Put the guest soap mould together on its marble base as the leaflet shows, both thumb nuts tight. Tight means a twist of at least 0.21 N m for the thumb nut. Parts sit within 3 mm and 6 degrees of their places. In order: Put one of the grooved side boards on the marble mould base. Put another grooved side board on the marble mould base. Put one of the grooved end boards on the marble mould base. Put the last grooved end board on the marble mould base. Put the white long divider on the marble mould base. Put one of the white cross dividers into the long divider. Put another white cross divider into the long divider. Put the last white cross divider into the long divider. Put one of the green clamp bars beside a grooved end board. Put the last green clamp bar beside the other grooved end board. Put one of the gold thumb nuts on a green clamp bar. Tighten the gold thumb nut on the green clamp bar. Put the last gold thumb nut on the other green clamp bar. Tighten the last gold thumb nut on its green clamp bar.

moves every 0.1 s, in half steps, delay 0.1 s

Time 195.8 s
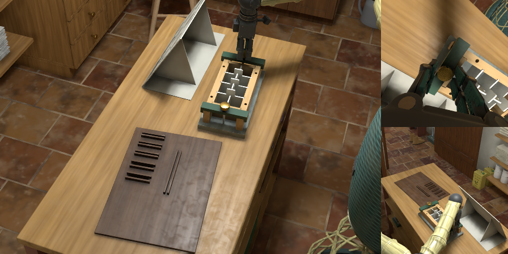C545 R557824666500600500497500400041e674770695

R501500498500500500480
hold
hold
hold
R500498500500514500500
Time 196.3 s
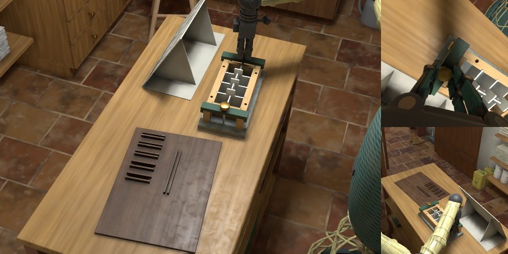C545 R557824666500600499497499400030e674770695

R500498500500540500500
R500498500500566500500
R498498499500588500500e496502500
R499498497500602500500
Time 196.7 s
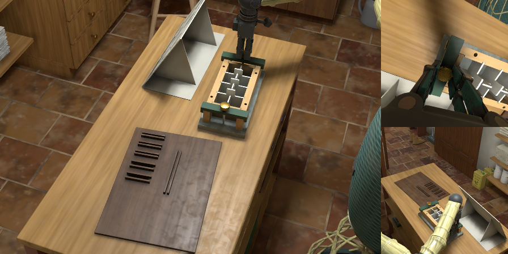C545 R557824666500600500470499405030e674770695

R499498497500606500500
R499498497500604500500
R499498497499604502500
R499498497499604502500
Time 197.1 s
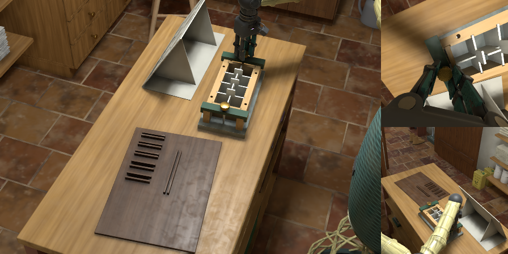C545 R557824666500600500408500461030e674769695

R499498497499604502500e500504500
R499498497499604502500
R499498497499604502500
R496498498499606502500
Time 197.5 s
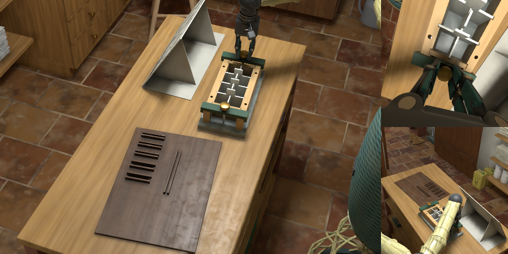C545 R557824666500600500404500528030e674770695

R496498498499604502500
R496498498499604502500
R496498498501604503500e502504501
R496498498501604503500
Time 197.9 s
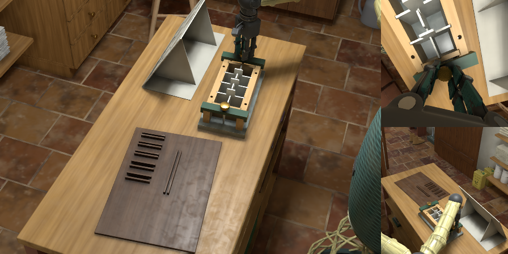C545 R557824666501600500461500592030e674769695

R496498498499604502500
R496496498501606503500
R496496498501604503500
R496496500501604503500
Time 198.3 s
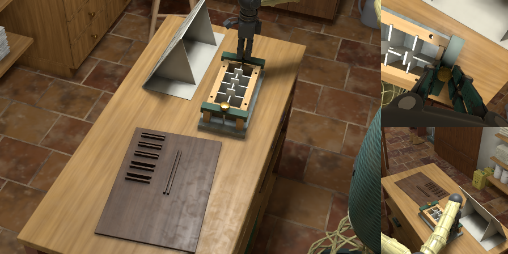C545 R557824666501600500538500593030e674768695

R496496500501604503500
R497496501501604503500e500504500
R497496501501604503500
R497496501501604503500
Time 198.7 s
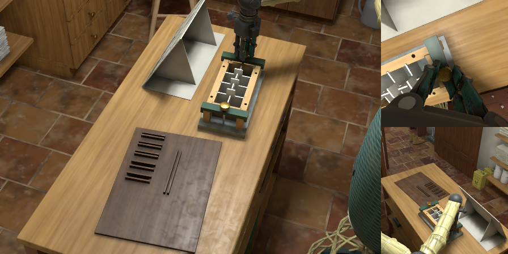C545 R557824666501600500588500548030e674768695

R497496501501606503500
R497496501501606503500
R497496501501604503500
R498496499501596503500
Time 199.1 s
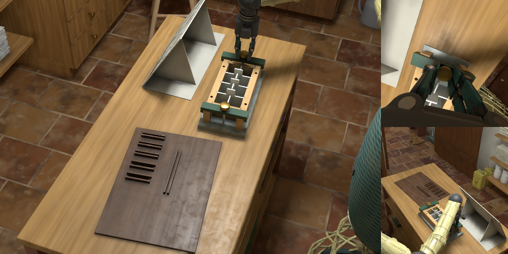C545 R557824666501600500593499463030e674767694

R498496499502578501500e502504501
R498496499502552501500
R498496499502524501500
hold
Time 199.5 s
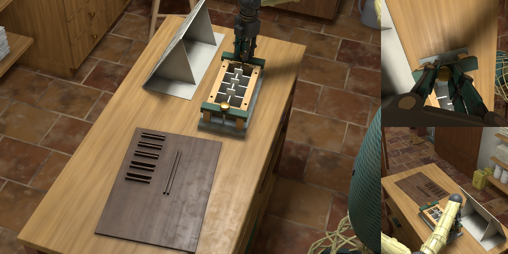C545 R557824666500600500565499424030e674767695

hold
R500498500
R500498500502500501510
hold
hold
